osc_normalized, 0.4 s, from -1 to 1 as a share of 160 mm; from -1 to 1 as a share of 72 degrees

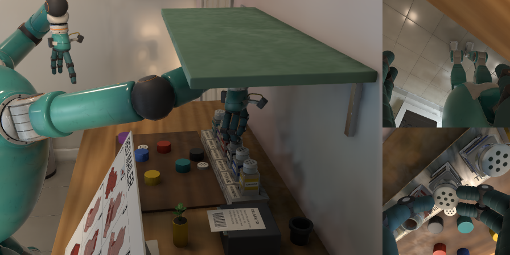R 543 -450 122, 1 -2 -100, -91 -42 0, 25, tips 0 -23 130, 12 19 130, -12 19 130. L 321 197 195, 0 1 -100, 0 -100 -1, 126, tips 0 75 145, 12 -74 147, -12 -74 147. Base. Camera -205 -1224 617, 56 73 -40, 79 -61 0

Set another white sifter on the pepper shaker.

[0.003, -0.002, -0.013, 0.019, 0.005, 0.000, 0.84, 0.000, 0.019, -0.014, 0.000, -0.012, -0.006, 0.000, 0.000, 0.000, 0.000, 0.000, 0.000, 0.000, 0.000, 0.000, -1.00, 0.000, 0.000, 0.000, 0.000, 0.000, 0.000, 0.000, 0.000, 0.000, 0.000, 0.000, 0.000]
